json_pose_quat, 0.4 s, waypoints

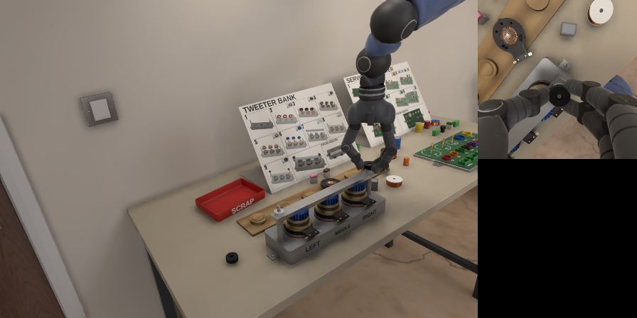R 663 -147 996, -1 -1 -100, -89 -46 1, 16, tips 0 -20 176, 15 19 177, -15 18 177. Base. Camera 296 594 1382, 71 -58 -40, -66 -74 -11
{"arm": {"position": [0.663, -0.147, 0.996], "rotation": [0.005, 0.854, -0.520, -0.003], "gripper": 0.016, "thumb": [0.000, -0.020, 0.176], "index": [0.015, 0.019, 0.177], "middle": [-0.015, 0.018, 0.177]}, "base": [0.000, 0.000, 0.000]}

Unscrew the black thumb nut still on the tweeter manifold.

{"arm": {"position": [0.661, -0.146, 0.996], "rotation": [0.002, 0.988, -0.153, -0.001], "gripper": 0.001, "thumb": [0.000, 0.014, 0.158], "index": [0.015, -0.008, 0.165], "middle": [-0.015, -0.008, 0.165]}}
